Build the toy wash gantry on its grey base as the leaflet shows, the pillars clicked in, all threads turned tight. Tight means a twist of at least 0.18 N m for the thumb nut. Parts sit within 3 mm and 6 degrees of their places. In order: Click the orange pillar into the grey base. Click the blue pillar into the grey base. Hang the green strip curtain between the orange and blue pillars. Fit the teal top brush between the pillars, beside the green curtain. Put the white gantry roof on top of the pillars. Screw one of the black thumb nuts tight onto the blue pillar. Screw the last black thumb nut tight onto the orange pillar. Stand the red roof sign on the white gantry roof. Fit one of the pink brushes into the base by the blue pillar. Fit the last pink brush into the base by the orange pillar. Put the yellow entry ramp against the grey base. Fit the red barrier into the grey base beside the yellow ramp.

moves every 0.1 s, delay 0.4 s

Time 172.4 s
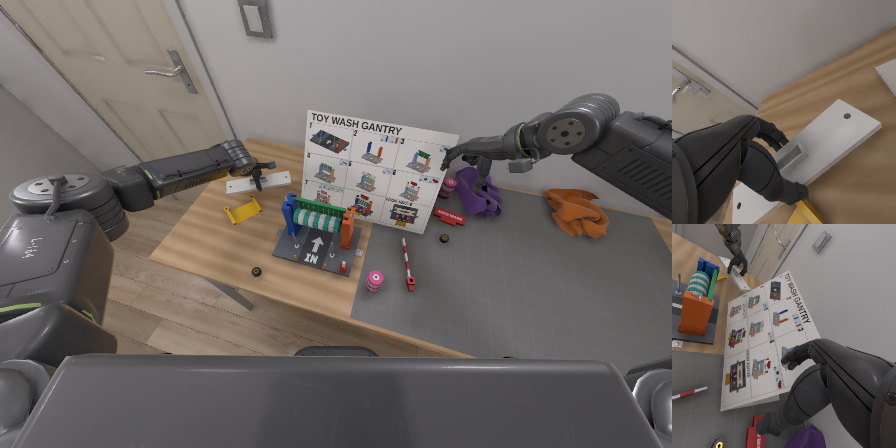C556 R570591344499600500443500582072t512497604i520582606m506582605r492534556l482533550e624552263 L433635382499600500527500404051t513495605i519432606m505431605r492464547l481465543e404565297 E500556

L504492496500501500500
L508483492500502500500
L516469486500504500500t500478497i500511498
L522456481500507500500
L529445476500511500500
L535440471500514500500e487472494
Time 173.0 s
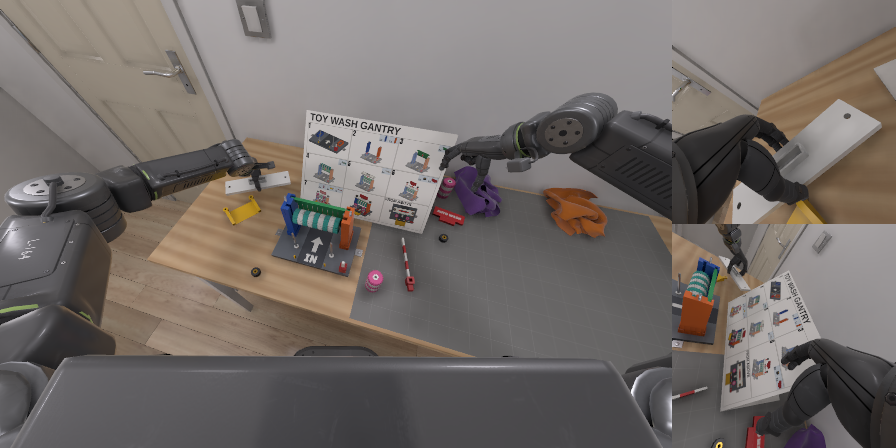C556 R570591344499600500443500582072t512497604i520582606m506582605r492534556l482533550e624552263 L434634381499600500527500404051t513495605i519432606m505431605r492464547l481465543e403565297 E500556

L542443466500517499500e490474495
L547450461499519499500e495476498
L553465457499520499500e500485501
L558479453499520500500e505491505
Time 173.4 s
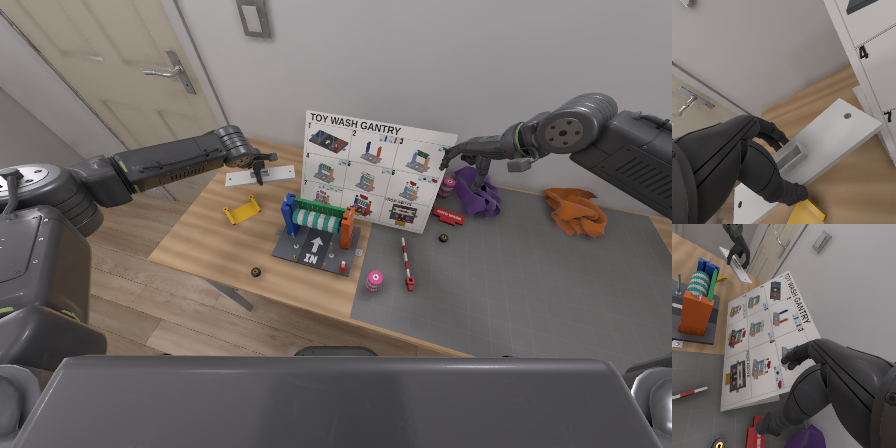C556 R570591344499600500443500582072t512497604i520582606m506582605r492534556l482533550e624552263 L442620375499600501518501402051t512495605i520432605m505431605r492464547l481465543e399560295 E500556

L562491450499519500500e512498510
L563496450499517500500e519499515
L559500452499514499500e521502516
L552503458500511499500e525503517
